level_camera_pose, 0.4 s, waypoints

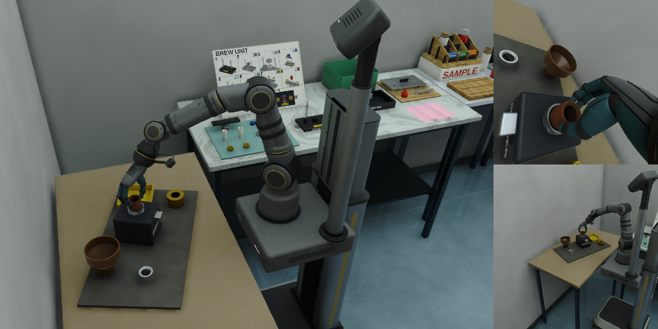R -308 907 1060, 0 100 0, -74 0 -67, 31, tips 12 16 104, 20 61 105, 5 60 105. Base. Camera 1063, 2 59 81, 100 -3 0
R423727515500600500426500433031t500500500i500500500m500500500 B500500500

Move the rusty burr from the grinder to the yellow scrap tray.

R420721526500600500426500433017t504532489i498483495m500484494
